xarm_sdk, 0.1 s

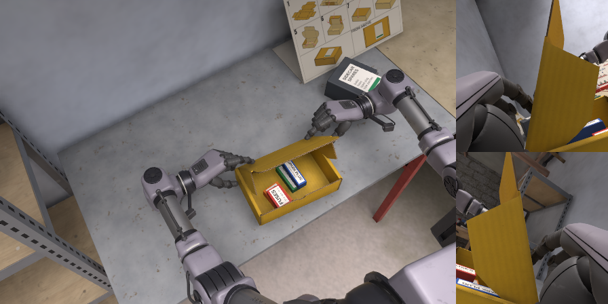R 514 -71 95, -9 76 -64, 20 64 74, 49, tips 15 3 124, 24 90 125, 5 43 74, -11 40 66, -27 38 59. L 510 159 94, -7 -77 -64, -22 63 -74, 48, tips 15 -3 125, 24 -89 126, 5 -44 74, -11 -40 66, -27 -38 59. Base. Camera 52 306 1028, 49 -13 -86, -38 -92 -8
right.set_servo_cartesian([514.2, -70.7, 94.8, 130.7, -12.0, 176.7])
right.set_gripper_position(431)
right.move_thumb(15.5, 3.1, 124.4)
right.move_index(24.4, 90.0, 125.2)
right.move_middle(5.0, 43.5, 74.2)
right.move_ring(-11.3, 40.1, 65.9)
right.move_little(-27.0, 37.5, 59.4)
left.set_servo_cartesian([510.3, 158.6, 93.9, -130.6, -12.2, -174.9])
left.set_gripper_position(427)
left.move_thumb(15.2, -2.9, 124.6)
left.move_index(24.3, -88.7, 125.7)
left.move_middle(5.0, -43.5, 73.9)
left.move_ring(-11.3, -40.0, 65.8)
left.move_little(-27.1, -37.8, 59.3)
base.move(0.0, 0.0, 0.0)

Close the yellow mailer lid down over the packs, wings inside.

right.set_servo_cartesian([503.7, -71.7, 66.9, 135.1, -11.4, 176.3])
right.set_gripper_position(421)
right.move_thumb(15.4, 3.3, 124.4)
right.move_index(24.5, 88.8, 124.7)
right.move_middle(5.0, 43.6, 73.9)
right.move_ring(-11.3, 40.1, 66.0)
right.move_little(-27.0, 37.5, 59.5)
left.set_servo_cartesian([499.8, 159.2, 65.1, -134.6, -11.2, -174.5])
left.set_gripper_position(417)
left.move_thumb(15.3, -2.7, 125.0)
left.move_index(24.6, -86.8, 125.8)
left.move_middle(5.0, -43.6, 74.0)
left.move_ring(-11.3, -40.0, 65.9)
left.move_little(-27.1, -37.8, 59.4)
base.move(-0.1, 0.0, 0.0)
